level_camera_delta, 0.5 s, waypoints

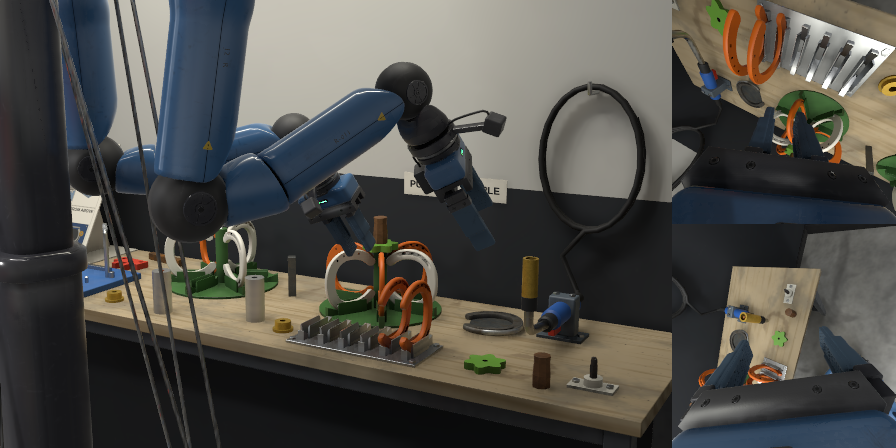R 202 274 1311, 51 83 24, -11 34 -94, 94. L 37 373 1588, 48 86 20, -81 34 47, 28. Base. Camera 544, 0 21 98, 100 1 0

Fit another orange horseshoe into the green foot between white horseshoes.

R500500500 L555523432526501531500 B500500500
